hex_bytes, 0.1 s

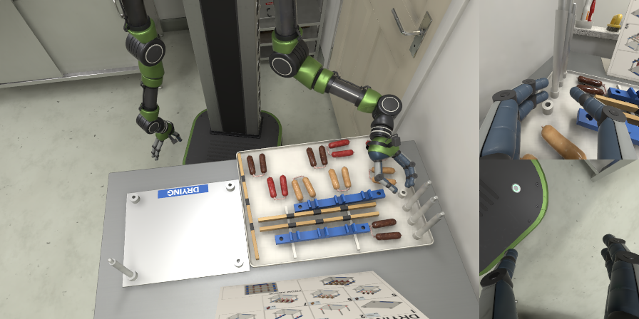R -419 1407 887, -12 99 -12, -68 -17 -71, 126, tips 0 -75 146, 12 74 147, -12 74 147. L 408 971 459, 35 26 -90, -93 0 -36, 32, tips 0 25 145, 12 -24 147, -12 -24 147. Base. Camera 1820, -5 87 50, 100 6 0

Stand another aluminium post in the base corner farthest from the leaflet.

8008008008008008000008008008008008008008008008007FC7EB87E800800800BE8800800800800800800800800800800800800
